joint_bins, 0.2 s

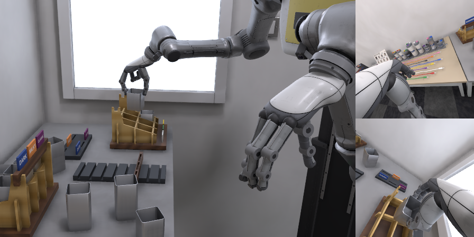R joints -40 42 25 119 24 -63 41, 254 -693 212, -6 -7 -100, 73 -69 0, 52, tips 13 17 134, 25 85 135, 7 85 135, -11 46 60. L joints 7 -2 -17 144 -12 -115 10, 445 199 322, 0 0 -100, -100 0 0, 104, tips 9 10 133, 25 -112 135, 6 -113 135, -11 -113 131. Torso joints 873. Base. Camera 852 540 560, -51 -80 -31, -85 53 4

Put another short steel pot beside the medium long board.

118 122 116 139 111 137 116 90 127 128 128 128 128 128 128 128 128 128 128 128 128 128 128 128 128 128 128 255 128 128 128 128 128 128 128 128 128 128 128 128 128 128 128 128
